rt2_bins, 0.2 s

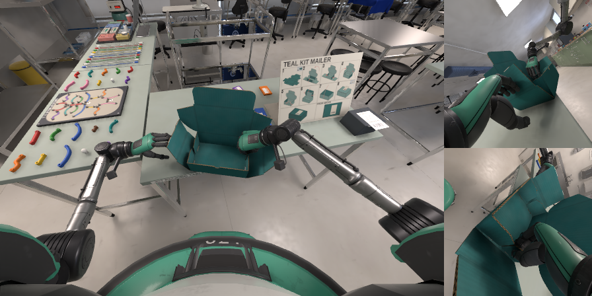R 459 -105 829, 31 -10 -94, 10 99 -7, 0, tips 16 40 124, 22 52 125, 4 50 124, -13 48 121, -27 48 108. L 449 211 844, 18 -74 -65, -16 63 -76, 64, tips 15 -7 125, 21 -85 125, 4 -87 125, -13 -87 122, -28 -89 109. Base. Head 0 50. Camera 105 1 1344, 59 0 -81, 0 -100 0

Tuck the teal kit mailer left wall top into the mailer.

0 128 128 128 128 128 128 255 128 128 128 128 128 128 128 128 128 128 128 128 128 128 128 126 110 130 128 128 123 82 128 128 128 128 128 128 128 128 128 128 128 128 128 128 128 128 128 128 128 128
